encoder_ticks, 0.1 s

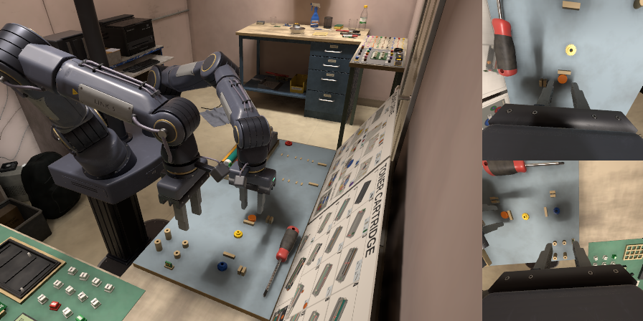R joints 27 28 27 83 -34 73 7, 502 -337 167, 0 0 -100, 0 -100 0, 40. L joints -26 80 29 38 -45 81 -41, 565 -149 65, 0 0 -100, -100 -1 0, 35. Torso joints 517. Base. Camera 818 -738 636, -36 75 -55, 91 42 -2
2358,2370,2353,2992,1658,2879,2131,40,1751,2955,2373,2481,1536,2975,1582,35,517,0,0,2048

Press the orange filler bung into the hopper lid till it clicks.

2358,2371,2353,2992,1658,2879,2130,40,1753,2958,2371,2485,1535,2965,1583,35,517,0,0,2048
